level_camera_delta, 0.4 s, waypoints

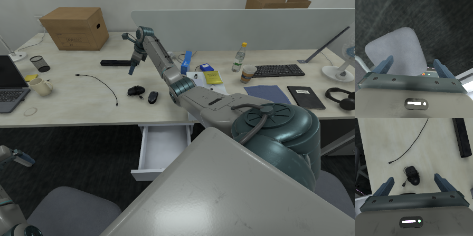R -254 486 778, -49 87 12, 12 -7 99, 110. L -653 600 204, 0 100 0, 68 0 73, 110. Camera 1443, 0 78 63, 100 0 0

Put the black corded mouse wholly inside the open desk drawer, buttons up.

R499557500 L500557499500500500500
